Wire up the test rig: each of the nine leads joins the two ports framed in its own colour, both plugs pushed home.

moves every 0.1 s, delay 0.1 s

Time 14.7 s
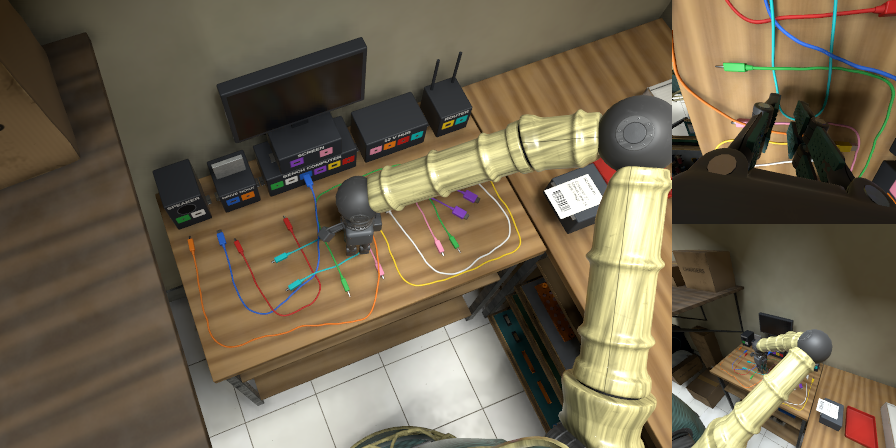C568 R505816369500600500480500598021e605693364

R494501492500473500500
R497500496499485500500
R499500498
hold
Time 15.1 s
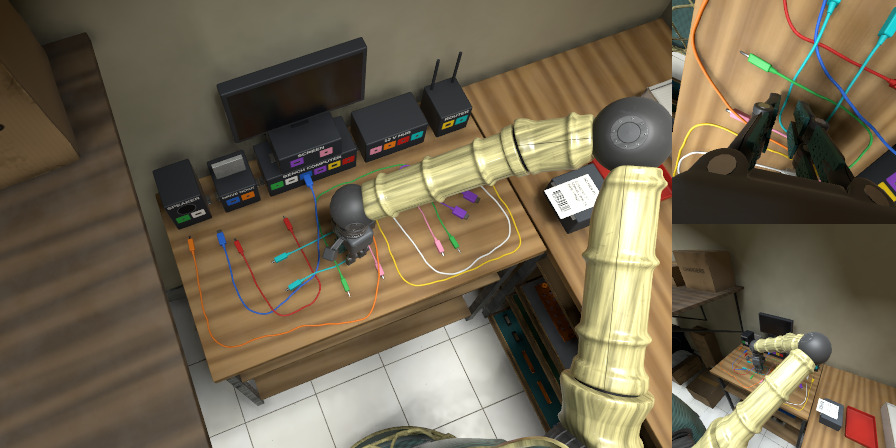C568 R502817366500600500442501582021e605697366

hold
R500511500
R500522500
R500523500
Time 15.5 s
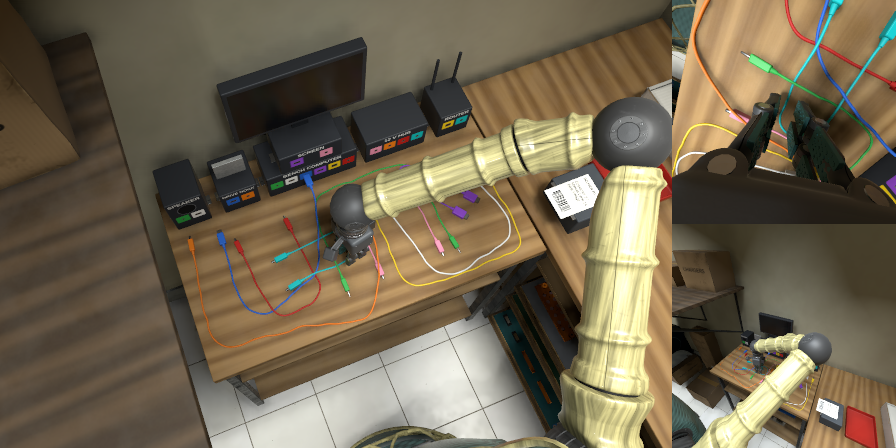C568 R502818366500600500443500582021e604697367

R500516500e496509505
R500509499
hold
hold
